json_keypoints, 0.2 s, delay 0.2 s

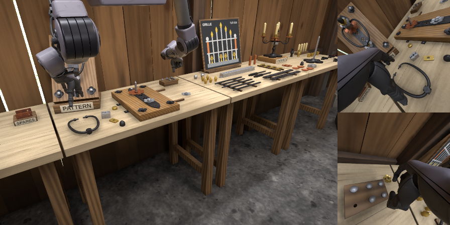R 485 -517 911, 6 -3 -100, 71 -70 6, 15, tips 16 25 108, 23 68 110, 5 43 74, -11 40 66, -27 37 59. L 160 220 974, 0 0 -100, -88 48 0, 96, tips 15 12 123, 26 -105 124, 5 -106 125, -16 -106 122, -40 -102 103. Base. Camera -821 331 1323, 77 -47 -43, -53 -85 -3
{"right": {"points": [478.2, -514.0, 1030.5, 472.9, -505.0, 909.6, 497.9, -529.7, 911.8], "thumb": [15.6, 25.2, 107.9], "index": [22.8, 67.5, 109.6], "middle": [5.0, 43.3, 73.8], "ring": [-11.3, 39.9, 65.9], "little": [-27.0, 37.2, 59.3]}, "left": {"points": [159.9, 219.8, 1093.6, 109.2, 247.7, 973.5, 211.0, 192.0, 973.7], "thumb": [15.0, 12.0, 123.1], "index": [25.9, -105.4, 124.4], "middle": [5.0, -106.2, 125.3], "ring": [-16.1, -106.3, 121.7], "little": [-39.7, -102.0, 103.2]}, "base": [0.0, 0.0, 0.000]}

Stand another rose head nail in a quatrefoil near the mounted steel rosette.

{"right": {"points": [477.6, -513.9, 1010.1, 471.1, -505.4, 889.3, 496.1, -529.7, 891.3], "thumb": [15.7, 25.0, 107.9], "index": [22.7, 67.6, 109.5], "middle": [5.0, 43.3, 73.6], "ring": [-11.4, 40.2, 65.5], "little": [-27.2, 37.1, 59.4]}, "left": {"points": [159.9, 219.9, 1093.6, 109.2, 247.7, 973.5, 211.0, 192.1, 973.6]}, "base": [0.1, -0.2, 0.000]}
